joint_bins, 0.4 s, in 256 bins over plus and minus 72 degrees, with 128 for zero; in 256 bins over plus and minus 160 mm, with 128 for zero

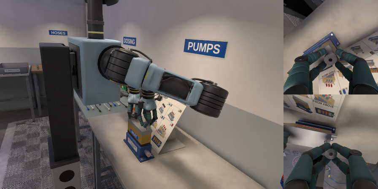R joints 70 41 -93 140 -112 91 -2, 261 -90 1008, 1 0 -100, 21 -98 0, 0, tips 19 -7 131, 19 9 131, -19 9 131, -19 -8 131. L joints 62 35 -91 133 -118 93 152, 271 65 979, 0 0 -100, 58 82 0, 21, tips 18 19 131, 19 -18 131, -19 -18 131, -19 19 131. Torso joints 805. Base. Camera -144 -723 1410, 48 82 -32, 87 -49 5

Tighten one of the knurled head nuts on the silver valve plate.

128 125 127 127 127 129 129 0 128 128 128 128 128 128 128 128 128 128 128 128 128 128 128 128 128 128 128 47 128 128 128 128 128 128 128 128 128 128 128 128 128 128 128 128
